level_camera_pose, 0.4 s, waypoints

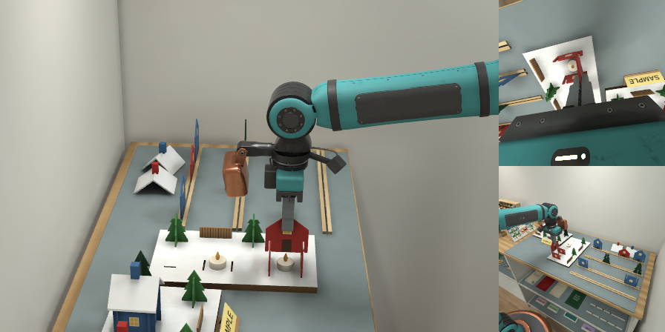R 85 758 1327, 0 100 0, -4 0 -100, 2. Base. Camera 893, 1 44 90, 100 -2 0
R521689582500600500496500400002 B500500500

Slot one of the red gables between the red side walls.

R521692582499600500495500400000
